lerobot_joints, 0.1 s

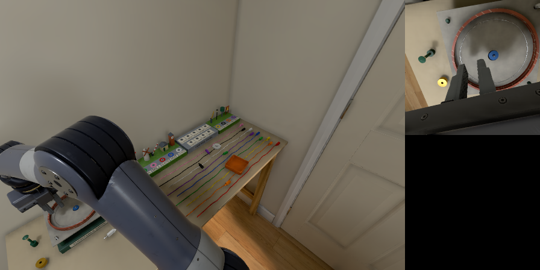R joints -27 40 66 -1 70 16, 544 242 897, 7 2 -100, 19 -98 0, 18. Torso joints 390. Base. Camera 6 97 1428, 59 -52 -62, -66 -75 0
{"j1.pos": -26.9, "j2.pos": 39.9, "j3.pos": 66.4, "j4.pos": -0.9, "j5.pos": 69.8, "j6.pos": 16.2, "grip.pos": 16, "t1.pos": 390.0, "forward.pos": 0.0, "left.pos": 0.0, "turn_left.pos": 0.0}

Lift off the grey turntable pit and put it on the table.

{"j1.pos": -29.7, "j2.pos": 44.1, "j3.pos": 60.0, "j4.pos": 0.2, "j5.pos": 75.3, "j6.pos": 26.2, "grip.pos": 16, "t1.pos": 390.0, "forward.pos": -0.1, "left.pos": 0.2, "turn_left.pos": 0.0}
